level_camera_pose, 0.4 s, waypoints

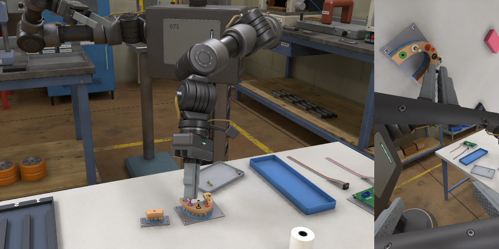R -272 140 1214, 89 42 -18, -15 -10 -98, 110. L 9 427 685, -5 86 -52, -45 -48 -75, 6. Camera 480, 0 37 93, 100 0 0
R432535553589542482485490402110 L502607421495586448455452425006

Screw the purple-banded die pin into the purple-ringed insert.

L502607421495586449411473464013
